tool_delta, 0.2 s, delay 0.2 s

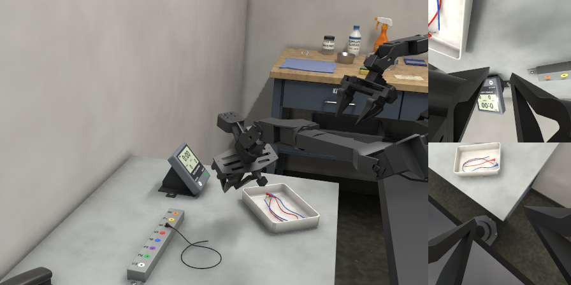R 370 409 1291, -47 82 -31, -57 -2 82, 66. L 58 505 1055, -29 84 46, -82 2 -57, 30. Camera 1440, 2 36 93, 100 -4 0

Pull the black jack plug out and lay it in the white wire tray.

R500500500500500500500 L507587497491497489499
